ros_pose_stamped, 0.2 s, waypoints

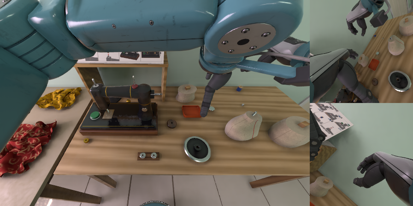R 540 -295 368, 59 6 -81, 80 9 59, 26, tips 15 26 125, 24 67 125, 6 68 126. L 415 -145 335, 3 0 -100, -90 43 -3, 96, tips 15 30 112, 21 -124 113, 4 -124 114. Base. Head 0 46. Camera 184 0 539, 70 0 -72, 0 -100 0
right_pose: {position: {x: 0.5396, y: -0.2948, z: 0.3682}, orientation: {x: 0.636, y: 0.707, z: 0.229, w: 0.210}}
right_gripper: {position: 0.0262}
right_thumb: {thumb_x: 0.0151, thumb_y: 0.0262, thumb_z: 0.1249}
right_index: {index_x: 0.0236, index_y: 0.0671, index_z: 0.1250}
right_middle: {middle_x: 0.0060, middle_y: 0.0676, middle_z: 0.1255}
left_pose: {position: {x: 0.4151, y: -0.1451, z: 0.3348}, orientation: {x: -0.532, y: 0.846, z: -0.010, w: 0.012}}
left_gripper: {position: 0.0960}
left_thumb: {thumb_x: 0.0154, thumb_y: 0.0299, thumb_z: 0.1125}
left_index: {index_x: 0.0211, index_y: -0.1235, index_z: 0.1125}
left_middle: {middle_x: 0.0040, middle_y: -0.1240, middle_z: 0.1138}
base: {forward: 0.0000, left: 0.0000, turn_left: 0.000}
head: {pan: 0.001, tilt: 0.799}

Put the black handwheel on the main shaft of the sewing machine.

right_pose: {position: {x: 0.5393, y: -0.2946, z: 0.3684}, orientation: {x: 0.635, y: 0.707, z: 0.229, w: 0.210}}
right_gripper: {position: 0.0263}
right_middle: {middle_x: 0.0060, middle_y: 0.0675, middle_z: 0.1255}
left_pose: {position: {x: 0.4032, y: -0.1853, z: 0.3058}, orientation: {x: -0.524, y: 0.852, z: -0.017, w: 0.011}}
left_thumb: {thumb_x: 0.0154, thumb_y: 0.0306, thumb_z: 0.1122}
left_index: {index_x: 0.0211, index_y: -0.1229, index_z: 0.1134}
left_middle: {middle_x: 0.0040, middle_y: -0.1240, middle_z: 0.1144}
base: {forward: 0.0000, left: 0.0001, turn_left: 0.000}
